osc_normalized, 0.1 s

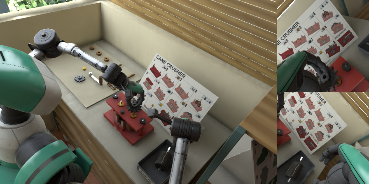R 430 -377 258, -1 0 -100, 98 18 -1, 44, tips 15 17 124, 23 76 126, 6 77 126, -10 40 66, -21 39 59. L 488 -116 200, -2 -1 -100, -95 31 2, 18, tips 16 -31 124, 24 -64 125, 6 -64 124, -10 -43 56, -21 -42 51. Base. Camera 9 -489 846, 59 44 -68, 66 -74 9

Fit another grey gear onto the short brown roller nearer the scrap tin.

[0.000, 0.000, 0.000, 0.000, 0.000, 0.000, 0.07, 0.000, 0.000, 0.000, 0.000, 0.000, 0.000, 0.000, 0.000, 0.000, 0.000, 0.000, 0.000, 0.000, 0.000, 0.000, -0.001, -0.001, -0.033, 0.000, 0.000, 0.000, 0.94, 0.000, 0.000, 0.000, 0.000, 0.000, 0.000, 0.000, 0.000, 0.000, 0.000, 0.000, 0.000, 0.000, 0.000, 0.000, 0.000, 0.000, 0.000]
